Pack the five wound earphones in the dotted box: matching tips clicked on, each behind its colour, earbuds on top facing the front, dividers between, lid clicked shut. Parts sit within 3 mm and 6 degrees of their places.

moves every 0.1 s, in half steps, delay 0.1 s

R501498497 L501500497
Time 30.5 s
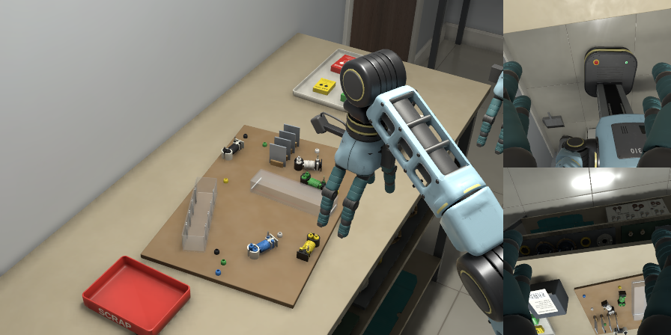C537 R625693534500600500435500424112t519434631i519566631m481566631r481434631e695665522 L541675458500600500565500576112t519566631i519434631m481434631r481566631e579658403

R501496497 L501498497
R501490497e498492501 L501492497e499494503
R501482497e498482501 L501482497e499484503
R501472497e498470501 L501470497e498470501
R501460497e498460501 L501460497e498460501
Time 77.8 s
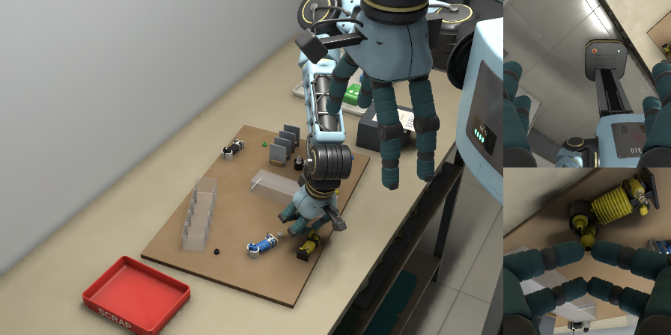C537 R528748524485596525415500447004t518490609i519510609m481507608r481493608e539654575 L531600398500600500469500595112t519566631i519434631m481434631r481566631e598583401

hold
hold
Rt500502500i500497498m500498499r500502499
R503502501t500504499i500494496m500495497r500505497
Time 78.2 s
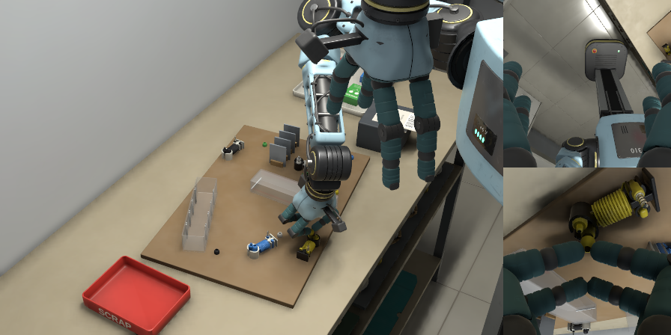C537 R528749524485596525415500447004t518491608i519510608m481507608r481493608e539655575 L531600398500600500469500595112t519566631i519434631m481434631r481566631e598583401

R503508501t500506497i500491494m500492494r500508494
R503514501i500490494
R503520501m500492494r500508494
R503522501
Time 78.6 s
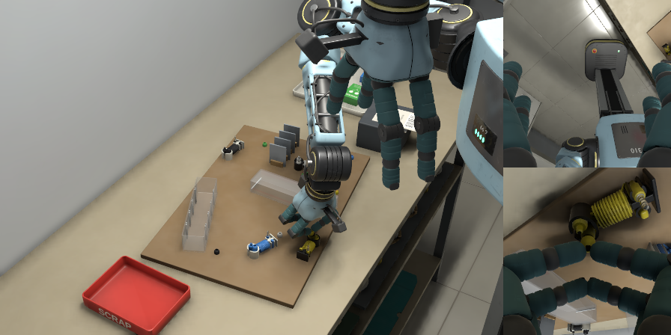C537 R529749524485596525415500447002t518492608i519510608m481506608r481494608e539655575 L531600398500600500469500595112t519566631i519434631m481434631r481566631e598583401

R501520502
Ri500490494
Rt500506497
hold
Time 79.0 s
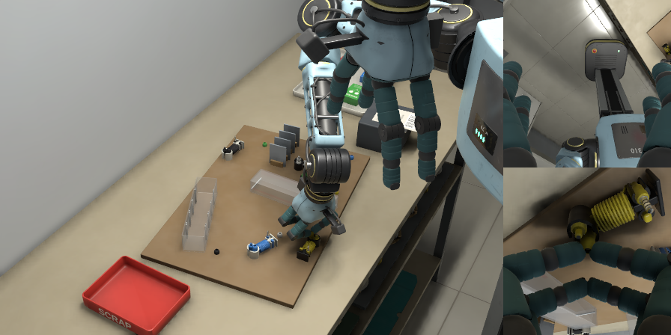C537 R528751525485596524415500447002t518491607i519509607m481505607r481495607e539655574 L531600398500600500469500595112t519566631i519434631m481434631r481566631e598583401

R504510499
hold
Rt500504498i500493497m500494496r500506496
R504508499t500501499i500498499m500498499r500502499
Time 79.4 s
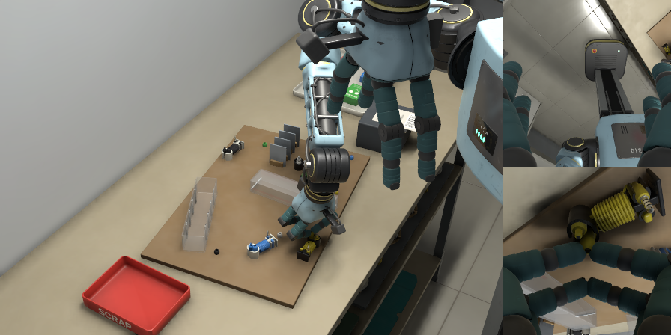C537 R528751525485596524415500447002t518491607i519510607m481505608r481495608e539655575 L531600398500600500469500595112t519566631i519434631m481434631r481566631e598583401

R504504499t500499500i500501500m500501500r500499500
R504498499t500497501i500503501m500503500r500497500
R502490499t500495501i500505501m500505500r500495500
R497476499500500500500t500492502i500508502m500509500r500491500
R488464496497498497500t500493502i500508502
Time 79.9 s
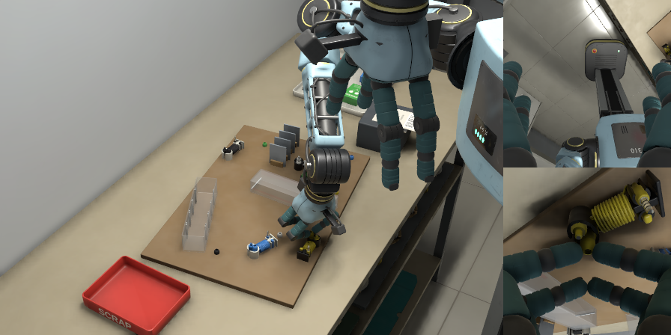C537 R528751524485596524415500447008t518488607i519512607m481508608r481492608e539655574 L531600398500600500469500595112t519566631i519434631m481434631r481566631e598583401

R464460487487496487500t500497502i500502502m500506501r500494501e507472515
R435464475476492479500t500500501e504468511
R406472464465488470500e496472501
R385478458456486462500
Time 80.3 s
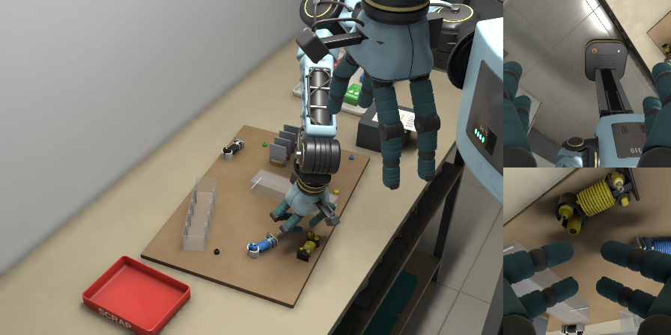C537 R524746523490598519416502445019t518483609i519518609m481516609r481484609e540652576 L531600398500600500469500595112t519566631i519434631m481434631r481566631e598583401

R370482453449484462500
R366484452445484461500
R368488451444484466500
R375494455447486469500
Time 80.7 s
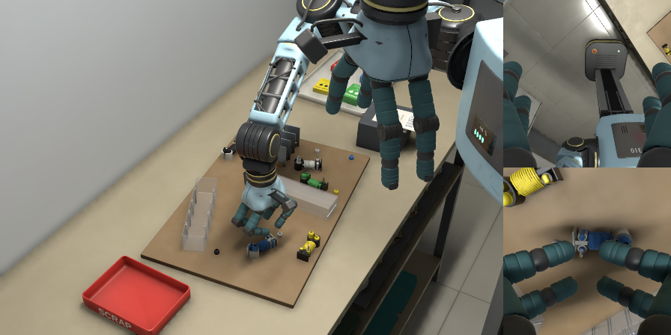C537 R506743516511599496422506438017t518483609i519517609m481516609r481484609e537651573 L531600398500600500469500595112t519566631i519434631m481434631r481566631e598583401

R403514463456488477500
R432532474467492484500
R465542484
R487540492491498497500
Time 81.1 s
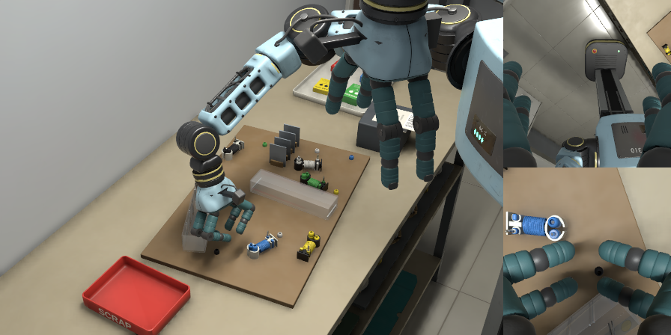C537 R488744509528592473427502431017t518483609i519517609m481516609r481484609e531658561 L531600398500600500469500595112t519566631i519434631m481434631r481566631e598583401

R499528498
hold
hold
hold
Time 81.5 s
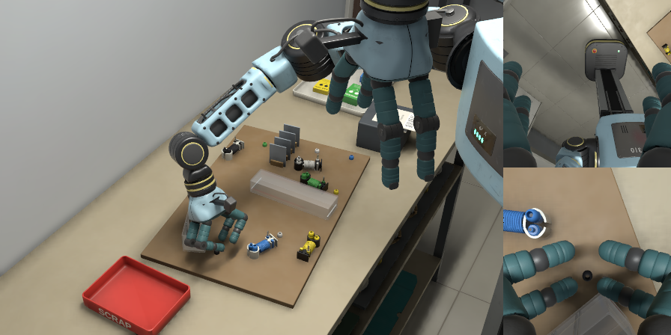C537 R486749508530590469428500431017t518483609i519517609m481516609r481484609e530662556 L531600398500600500469500595112t519566631i519434631m481434631r481566631e598583401

hold
hold
R504506499
R504512499
R504522499
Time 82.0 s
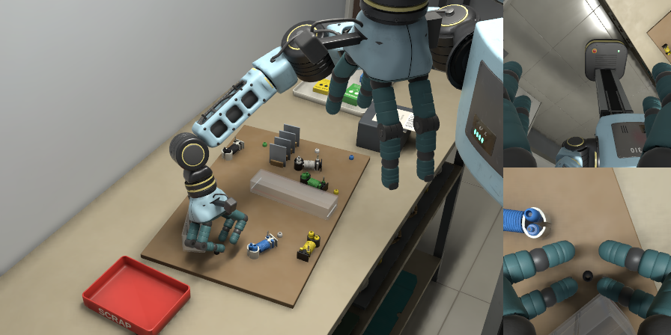C537 R486750508529591469428500431017t518483609i519517609m481516609r481484609e530662556 L531600398500600500469500595112t519566631i519434631m481434631r481566631e598583401

R504526499
R504526499
R502522499
hold
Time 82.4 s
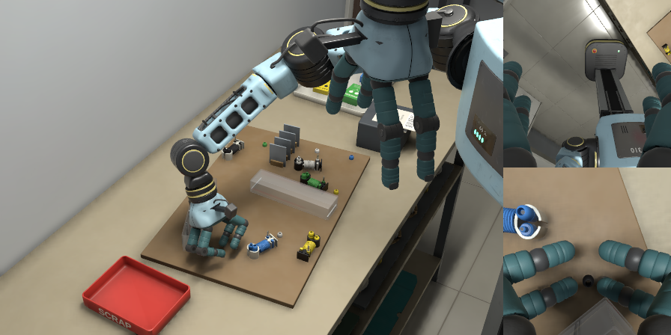C537 R487754508530590469428500431017t518483609i519517609m481516609r481484609e530665554 L531600398500600500469500595112t519566631i519434631m481434631r481566631e598583401

hold
hold
hold
hold
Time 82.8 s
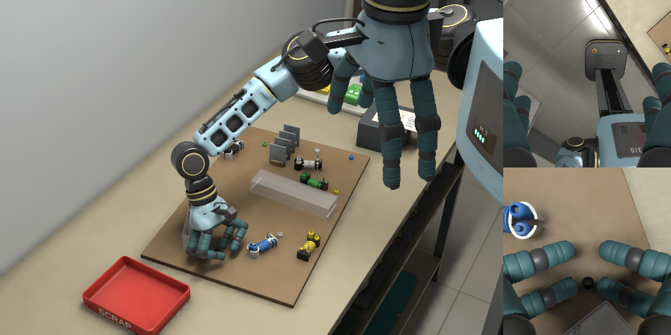C537 R486755508529591469428500431017t518483609i519517609m481516609r481484609e530666553 L531600398500600500469500595112t519566631i519434631m481434631r481566631e598583401

Rt500505500i500495500m500495500r500505500
hold
Rt500505500i500495500
Rt500505500i500495500m500495501r500504501
Rt500505500i500495500m500496501r500504501
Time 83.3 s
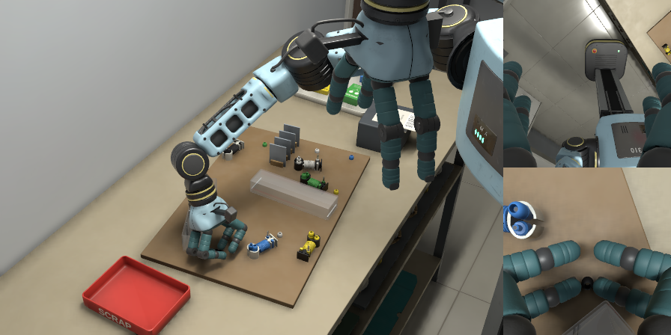C537 R486755508529591470428500431008t518488609i519512609m481512608r481487608e530666553 L531600398500600500469500595112t519566631i519434631m481434631r481566631e598583401

Rt500505500i500495500m500496501r500504501
Rt500505500i500495500m500501500r500499500
Rt500500499i500499499m500499499r500501499
R504500499t500500498m500498498r500502498
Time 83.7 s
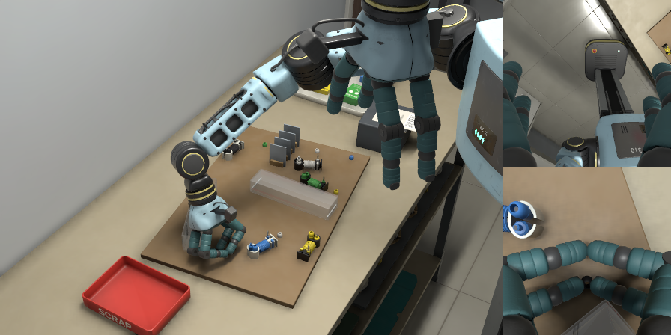C537 R486755508529591470428500431000t518494609i519507609m481510610r481489609e530666553 L531600398500600500469500595112t519566631i519434631m481434631r481566631e598583401

R504492501t500500498e495492497
R504478501i500499499
R504458501
R504440501502502499500
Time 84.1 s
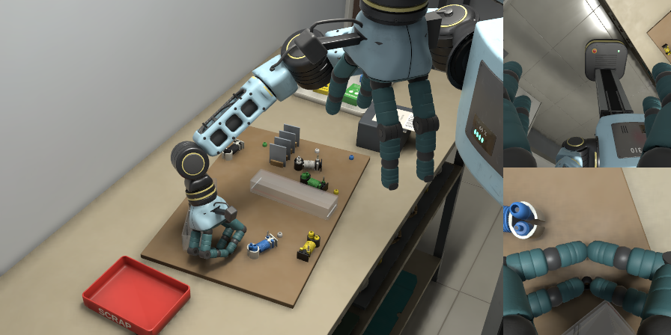C537 R486754508529591470428500431000t518493608i519507608m481510609r481489608e530665554 L531600398500600500469500595112t519566631i519434631m481434631r481566631e598583401

R503428503502504499500
R503432514508516499500
R499444530514532497500
R498464551524554496500
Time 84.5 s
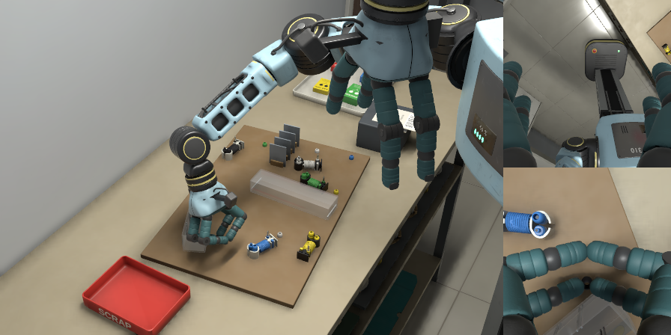C537 R486745509528591470426501433000t518493608i519507608m481510608r481489608e530659559 L531600398500600500469500595112t519566631i519434631m481434631r481566631e598583401

R496482571530572496500e517464545
R494494584534584499500e520468546
R494500590534590501500
R494502595533594504500
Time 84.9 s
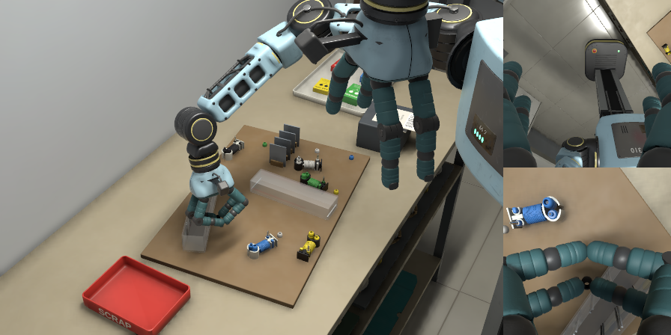C537 R485741519520595476408510462000t518493608i519507608m481510608r481489608e533653567 L531600398500600500469500595112t519566631i519434631m481434631r481566631e598583401

R492502597529596505500
R494504601526596508500
R492502604523596511500
R493502606519596513500
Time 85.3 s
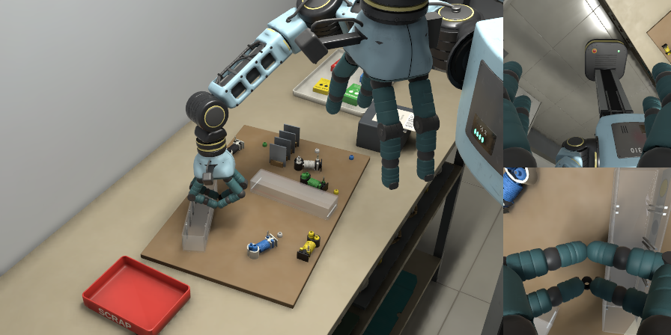C537 R484741534507599485401510514000t518493608i519507608m481510608r481489608e539650575 L531600398500600500469500595112t519566631i519434631m481434631r481566631e598583401

R493500606516598516500
R496498607514598516500
R496496609511598520500
R499496612508596523500
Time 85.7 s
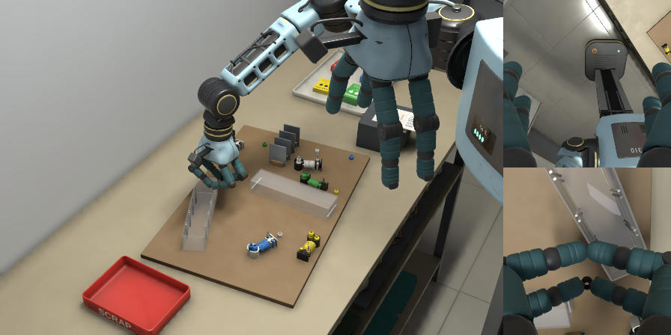C537 R482742551494600494422499563000t518493608i519507608m481510608r481489608e546648583 L531600398500600500469500595112t519566631i519434631m481434631r481566631e598583401

R500494614504596526500
R502494613501596527500
R504492614497596528500
R506492614494594532500
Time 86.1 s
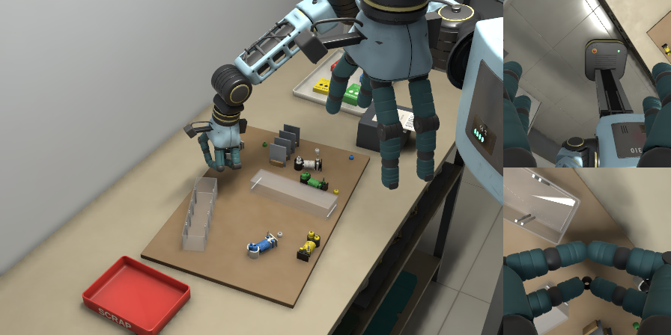C537 R481741570481598503465490593000t518493608i519507608m481510608r481489608e554648589 L531600398500600500469500595112t519566631i519434631m481434631r481566631e598583401

R508492613491594535500
R510500606491588535500
R510510592489576531500
R510520566491556524500
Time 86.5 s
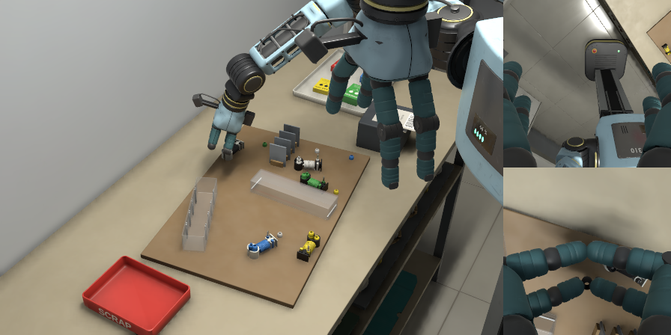C537 R481740588468594512517493598000t518493608i519507608m481510608r481489608e562647594 L531600398500600500469500595112t519566631i519434631m481434631r481566631e598583401

R505524540494536515500
R504522520
hold
R505506503501502502500
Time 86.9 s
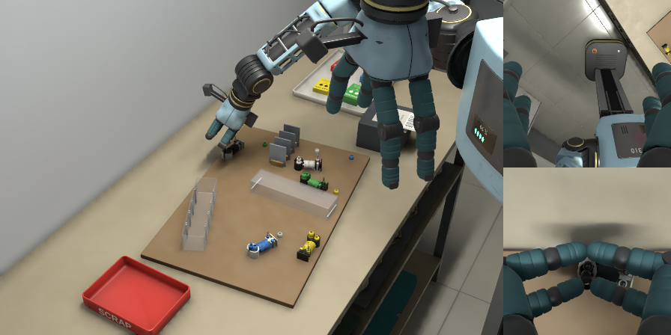C537 R482744596462591517541500591000t518493608i519507608m481510608r481489608e563647594 L531600398500600500469500595112t519566631i519434631m481434631r481566631e598583401

hold
hold
hold
hold
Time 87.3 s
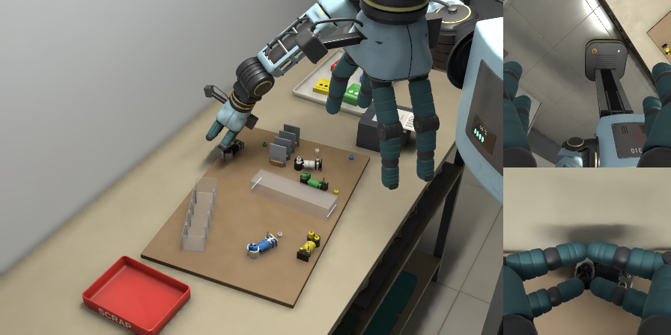C537 R482745597462591518542500591000t518493608i519507608m481510608r481489608e563647594 L531600398500600500469500595112t519566631i519434631m481434631r481566631e598583401

R492500501
R484504503
R484508503
R490512501
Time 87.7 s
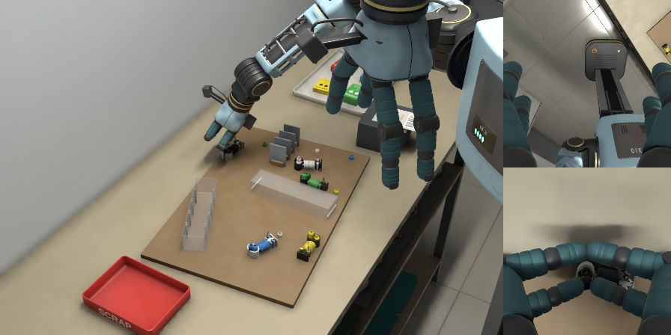C537 R481746597462591518542500591000t518493608i519507608m481510608r481489608e562648594 L531600398500600500469500595112t519566631i519434631m481434631r481566631e598583401

R498512501
R502510499
R504506499
hold
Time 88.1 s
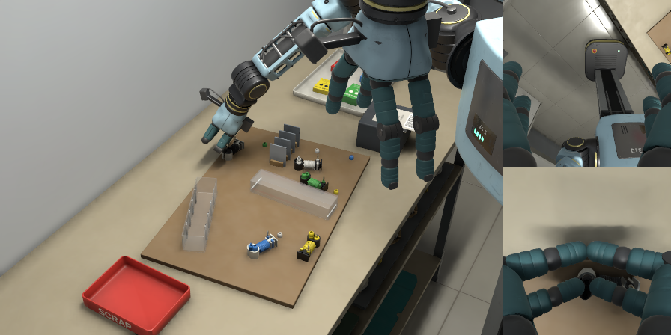C537 R480748598462591518542500591000t518493608i519507608m481510608r481490608e560649592 L531600398500600500469500595112t519566631i519434631m481434631r481566631e598583401

hold
hold
Rr500501500
R502500499t500502499i500497498m500496498r500503498
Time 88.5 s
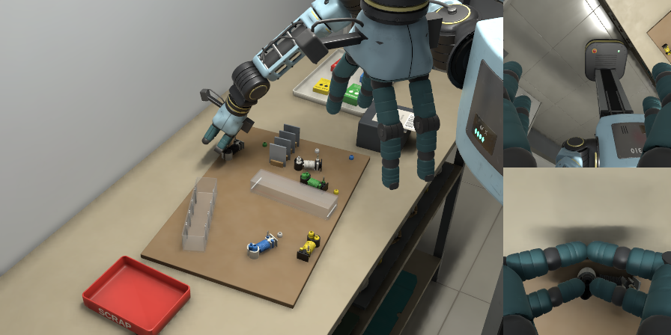C537 R480748598462591518542500591000t518493608i519507608m481510608r481490608e560649592 L531600398500600500469500595112t519566631i519434631m481434631r481566631e598583401

hold
R500504500t500501500i500499499m500498499r500502500
R500510500r500501500
R500514500
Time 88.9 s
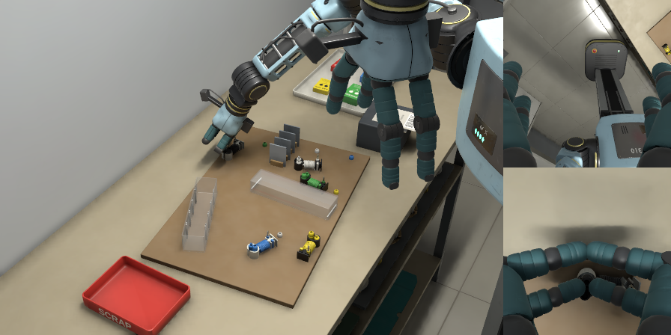C537 R480748598462591518542500591000t518494608i519507608m481509608r481490608e559649592 L531600398500600500469500595112t519566631i519434631m481434631r481566631e598583401

R500518500
R500520500m500498500
hold
hold
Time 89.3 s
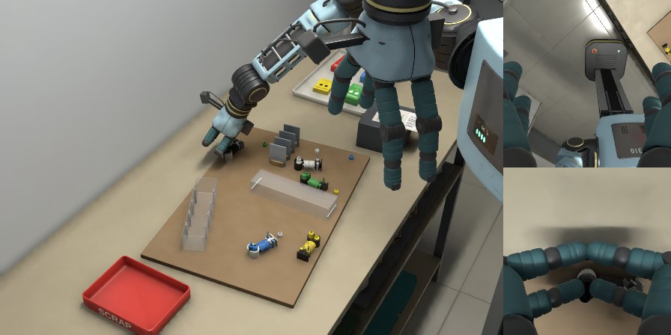C537 R480750598462591518542500591000t518494608i519507608m481510607r481490607e558650591 L532600398500600500469500595112t519566631i519434631m481434631r481566631e598583401

hold
hold
R500506500t500499500i500500499m500499501r500501501
R498502501t500496500i500503500m500502501r500498501
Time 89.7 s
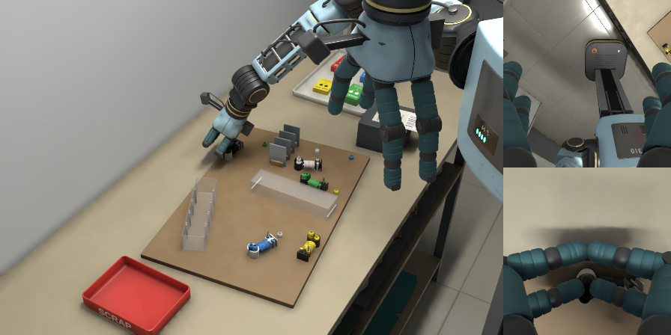C537 R480750598462591518542500591000t518494608i519507608m481510607r481490607e558650591 L532600398500600500469500595112t519566631i519434631m481434631r481566631e598583401

R498496501t500492501i500508501m500505502r500495502
R498486501t500491501i500509501m500507502r500494502
R500470500r500494502
R508452499502498499500m500506502
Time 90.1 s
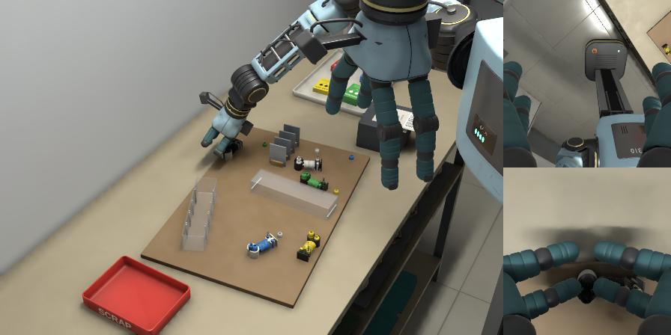C537 R479750598462591518542500591013t518485609i519514609m481514608r481486608e558650591 L531600398500600500469500595112t519566631i519434631m481434631r481566631e598583401

R528442497502494493500m500502501
R556444496504488486500
R591458495506478475500m500499500
R621474496509470463500
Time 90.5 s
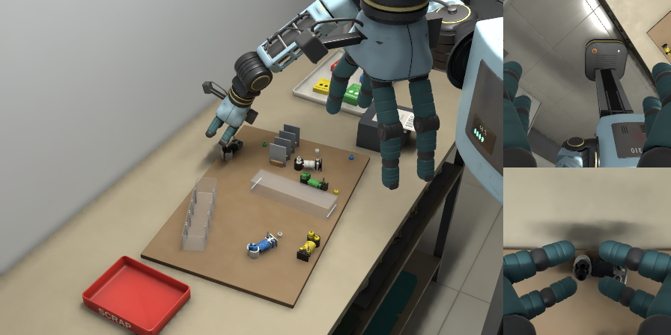C537 R484742598465592518539497592017t518483609i519517609m481517609r481483609e564647595 L531600398500600500469500595112t519566631i519434631m481434631r481566631e598583401

R644484494508464455500
R654490495507464451500e574480520
R658490494504464450500e575482515
R660492493504464448500e569482511
